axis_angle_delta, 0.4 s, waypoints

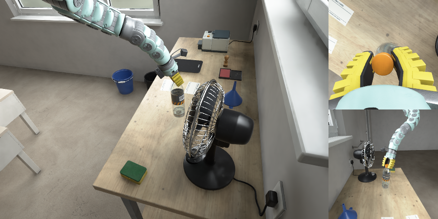R 174 314 245, 2 44 -90, 100 -6 -1, 26. Camera 804 -48 731, -67 31 -67, 47 88 -7

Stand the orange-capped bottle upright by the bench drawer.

position: -4.2 -8.3 -1.3; rotation: 0.01 -0.04 1.00 11.3; gripper: 2.1
